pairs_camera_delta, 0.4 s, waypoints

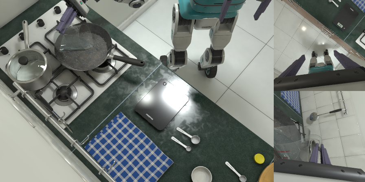R -332 -267 1145, -42 88 -24, -38 -41 -83, 10. L 404 -294 1040, 1 41 91, -100 4 -1, 128. Camera 1158, -1 -41 -91

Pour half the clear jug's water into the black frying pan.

R: position x=+2 y=+0 z=+0 rotation rx=-0.1 ry=-0.6 rz=+0.3 grip=-10 | L: position x=+0 y=+0 z=+0
